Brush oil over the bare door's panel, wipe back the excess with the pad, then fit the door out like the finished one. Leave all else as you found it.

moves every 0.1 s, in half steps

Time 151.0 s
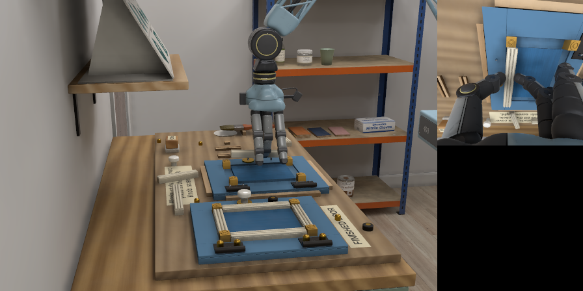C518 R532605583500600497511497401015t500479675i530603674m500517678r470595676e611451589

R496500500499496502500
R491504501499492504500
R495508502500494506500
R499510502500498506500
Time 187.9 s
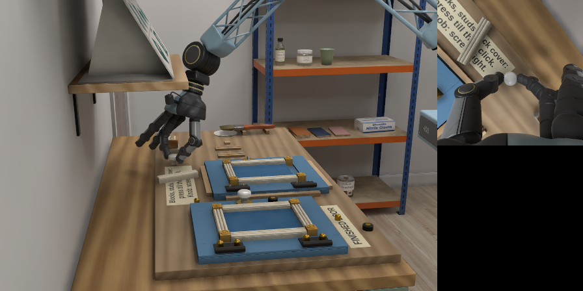C518 R472612596472591470421495561024t500476675i530609669m500523677r470611667e579477595

R544466497500466500500i500497502r500492505
R562464493500450500500i500496502r500492505
R581466494500436500500i500499501r500492505
R593472492498426499500i500499501r500491504
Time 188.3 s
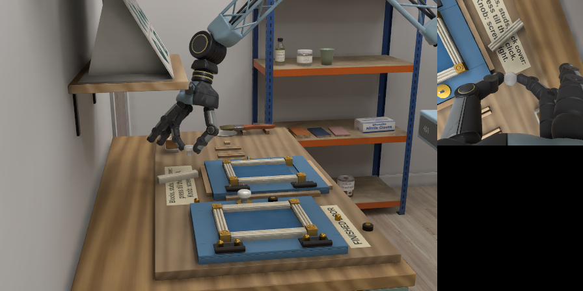C518 R485605595483591463405494530024t500476675i530605672m500523677r470601673e586471600

R599478492499422497500i500498501
R600486490501422498500i500500499r500496502e521484508
R598494489501422498500
R594500488499424497500
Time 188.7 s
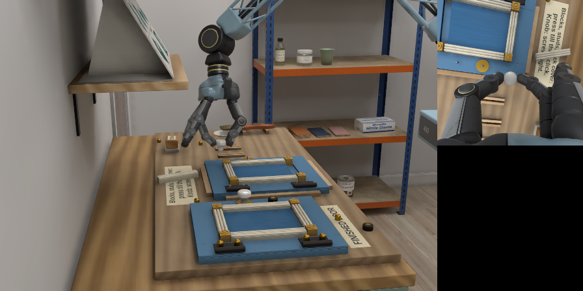C518 R506601592506592460404494472024t500476675i530601675m500523677r470595676e592467603

R580506491499436497500
R563510491499450497500
R543512493501466498500
R523512496501482498500
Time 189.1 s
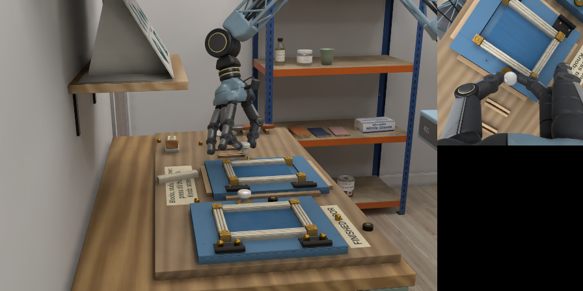C518 R521603591520591465421494439024t500476675i530601675m500523677r470595676e594465603

R509508499501492498500
R502506501
R500502500
hold
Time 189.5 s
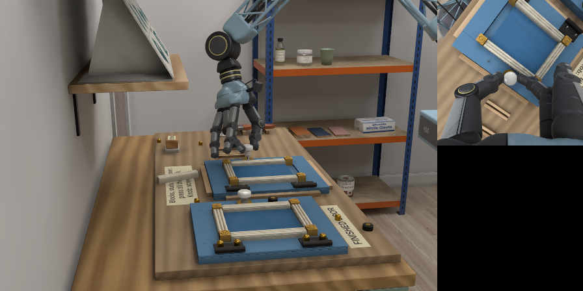C518 R522604591522591466424495436024t500476675i530601675m500523677r470595676e593466603

hold
hold
R503502499
R503504499
R503508499
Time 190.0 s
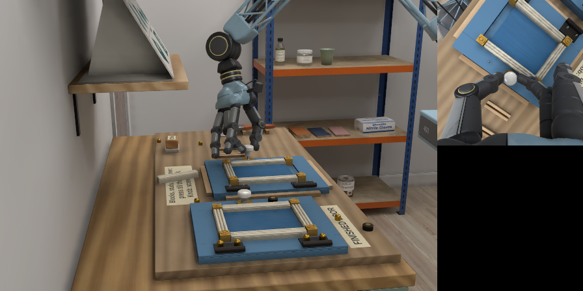C518 R522605591522591466423495436024t500476675i530601675m500523677r470595676e593466603

R500510500
R500510500
R500508500
R500506500
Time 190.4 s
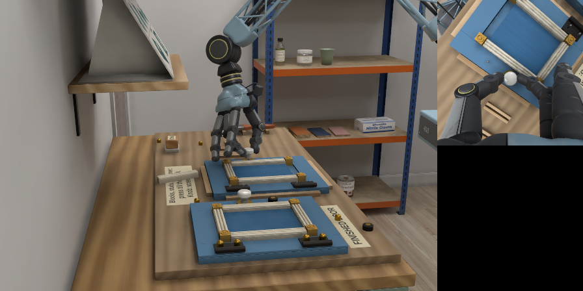C518 R522607591522591466423495436024t500476675i530601675m500523677r470595676e592467603

R500504500
hold
R500500500
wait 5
R500500500t500506498i500505497m500491497
R500498500t500502499i500502499m500497499
Rt500499500i500501500m500501500
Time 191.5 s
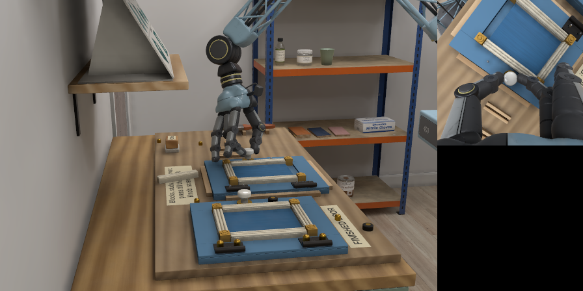C518 R522607591522591466423495436024t500476675i530601674m500523677r470595676e592467603

hold
R503498499506500507500t500499500i500499500m500501500
R503498499514502514500t500499500i500499501
R506498496518502520500t500495500i500505497m500503500r500507497
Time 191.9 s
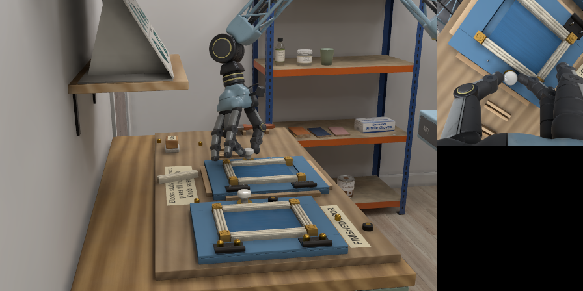C518 R522607591518594470423494436028t500474676i530601675m500525678r470595676e595464601

R504500495521502523500t500495500i500504498m500504500
R503500497523502524500t500496500i500506496m500503500r500507496
R505498498523502524500i500512492r500514492
R504498495520502522500t500499500i500508494r500515490
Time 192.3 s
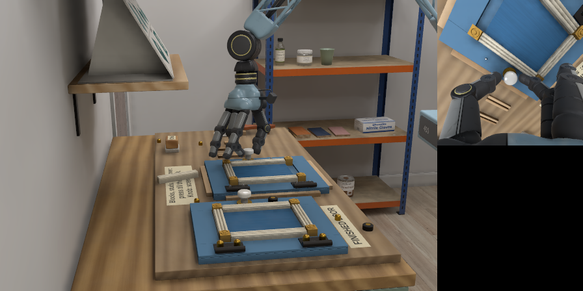C518 R523607590501599486423492436035t500470676i530606672m500528678r470605672e603456592

R503498497516496519500i500515489r500514490
R503500499509468510500i500510492r500510491
R500500500503438503500r500512490
R499500504500418500500i500505496
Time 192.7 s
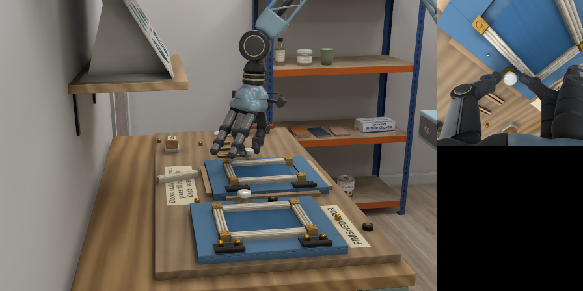C518 R523607590494600492441490420036t500470676i530616664m500528678r470616664e606454591

R499500502500410500500i500505495
R500500500500406500500i500505496
R500500500500402500500i500505496
R498500499499400502500i500508493r500503497
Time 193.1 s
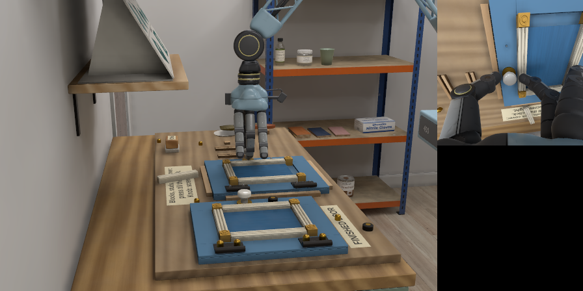C518 R523607590501600491509491401036t500470676i530620662m500528678r470623659e605457601

R500500500499400502500i500505496
R500500500500400500500i500503497
R498498499500398500500
R501500498500394500500
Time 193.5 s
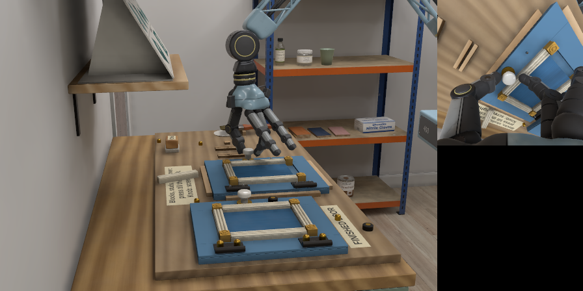C518 R523607590507600494576490435036t500470676i530624657m500529678r470622659e603461609

R500500500500394500500
R498500499500398500500e492514523
R498500499500412500500
R503500499500428500500
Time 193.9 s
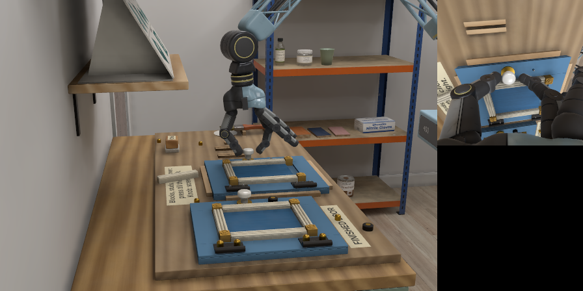C518 R523607590510600501599490505036t500470676i530625657m500529678r470622659e602464615

R503500499500454500500e501514526
R500500500500480500500
hold
hold
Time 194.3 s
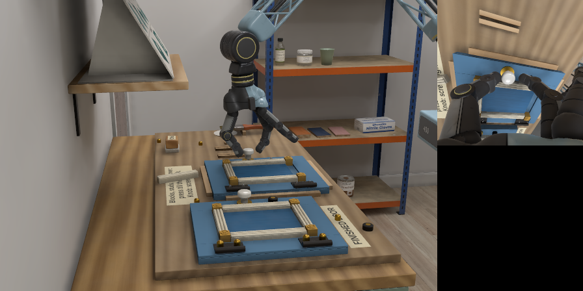C518 R523607590510599503596490527036t500469676i530625657m500529678r470622659e602466618

Rr500503497
Rt500503500m500497500e499502508
R500502500t500505500m500496500e499506515
Rt500501500m500496500r500503497e500506511
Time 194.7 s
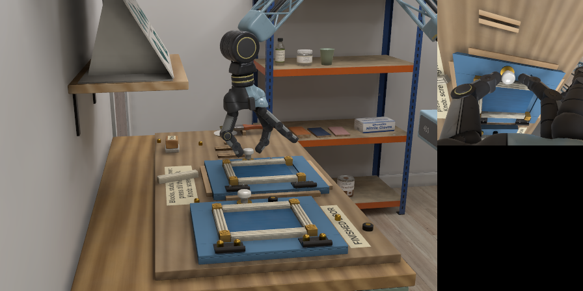C518 R523607590510600503596490526033t500470676i530625657m500527678r470622660e602466620

R500500500500506500500t500499500m500496500
R502500501500532500500m500496500e502502505
R502500501500562500500m500496500
R499502502500586500500m500496500
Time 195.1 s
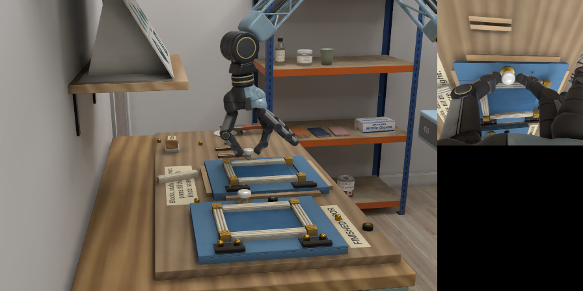C518 R523607590510600500599490503030t500469676i530625657m500522678r470621660e602466620

R500500500501600498500m500496500
R500500500501606498500m500499500
R500498500500608500500t500505499i500498501m500494498r500503497
R500498500500606500500t500510497i500493506m500487495r500499501
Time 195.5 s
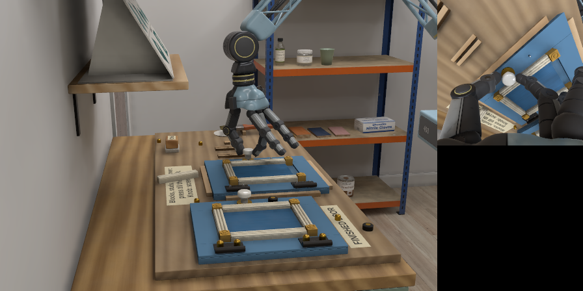C518 R523607590508599493572490431028t500470676i530624657m500521678r470621660e603462613

R500500500500602500500t500514496i500493506m500480492r500495504
R500502500500600500500i500492506r500493506
R500500500500600500500i500492506m500479492r500492506
R499500502500598500500i500492506r500493505
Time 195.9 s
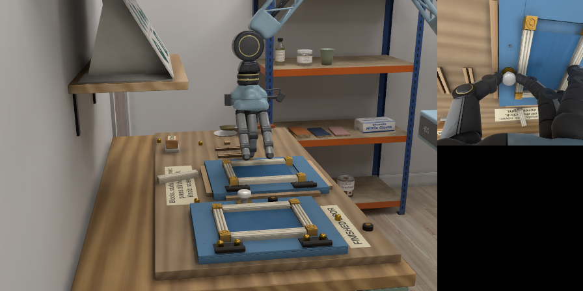C518 R523607590501600490503490401023t500473675i530615665m500520678r470614666e605458604

R501500503500594500500i500492505r500495503
R501500503500594500500i500492505m500480492r500499501
R501502503500592500500i500492505m500479492r500501499
R501502503501590498500i500492505
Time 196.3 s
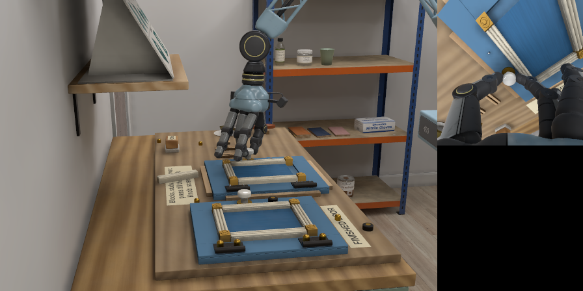C518 R523607589493599492437490423023t500474675i530605671m500520678r470605672e607454594

R501502503501590498500i500492504
R501502503501588498500
R503502503501586498500i500495502
R503502503501586498500
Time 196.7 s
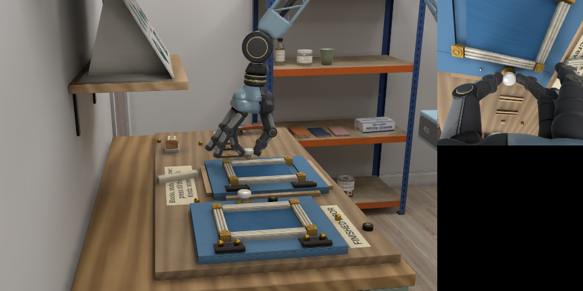C518 R523607590490599497403490480023t500474675i530597675m500520678r470603673e606452583

R504502501503586499500
R504502501503586499500
R504502501501586498500
R506502502501588498500
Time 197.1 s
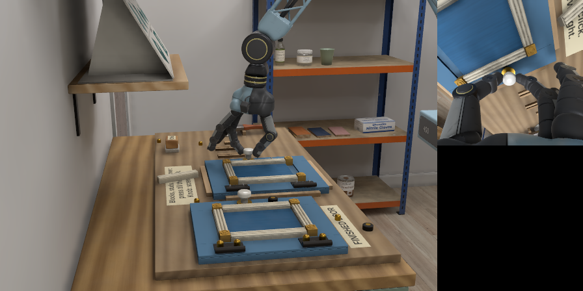C518 R522607590491600504411490544023t500474675i530596676m500520678r470603674e605453571

R506504502501588498500
R506504500501588498500
R506504500501590498500
R506504500501592496500
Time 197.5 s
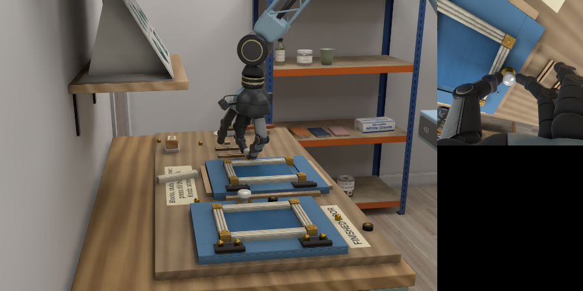C518 R522607590495600508458490590023t500474675i530596676m500520678r470603674e602455559

R504504500501592496500
R505504498501594496500
R505504498501596498500
R505504498501598498500
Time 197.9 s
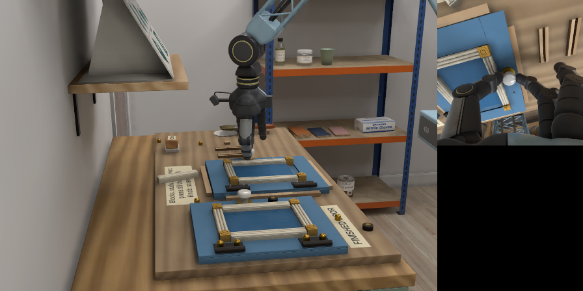C518 R522607591502600509528491595023t500474675i530596676m500520678r470603674e598460548

R506504496501600498500
R506504496501600498500
R504504495499602497500
R503504497499602497500
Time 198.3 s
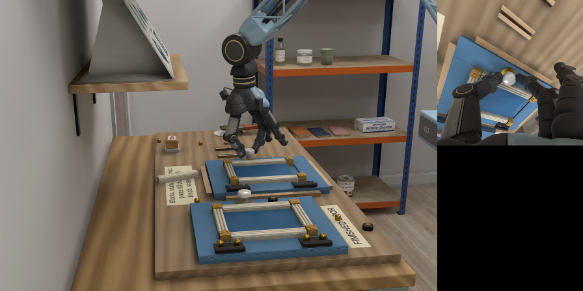C518 R523607591508600505587491549023t500474675i530596676m500520678r470603674e594466539

R503504497499602497500
R501506496501602498500
R501506496499594497500e478540456
R500504496499584497500
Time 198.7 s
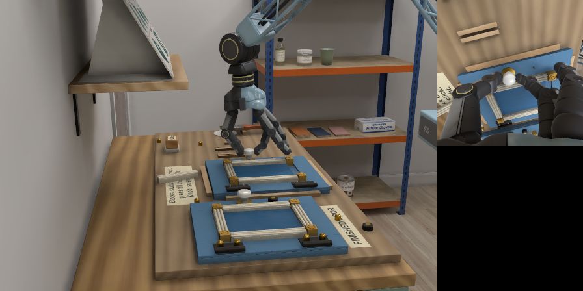C518 R523607591509600498597491476023t500473675i530596676m500520678r470603674e590473531

R500504496501556498500
R499506497500522500500
hold
hold
